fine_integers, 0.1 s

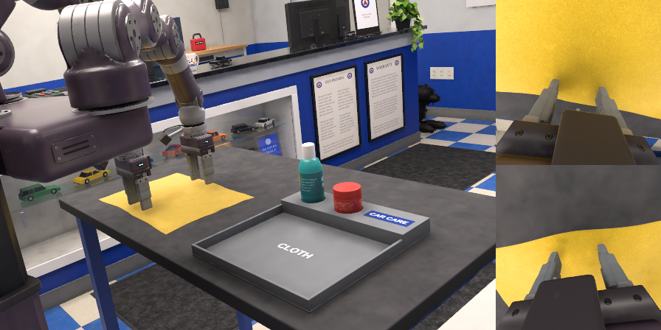R 520 79 30, 0 -1 -100, -25 -97 1, 60. L 331 131 23, 1 0 -100, -25 -97 0, 60. Base. Camera -454 -845 451, 76 59 -29, 58 -81 -12
51975,7876,2992,31102,-4032,-5,6000,33083,13115,2327,31155,-3979,177,6000,0,0,0

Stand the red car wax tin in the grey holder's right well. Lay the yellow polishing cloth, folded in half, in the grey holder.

52080,8071,2550,31160,-4025,62,6000,33084,13099,2328,31160,-3977,174,6000,-4,-5,2
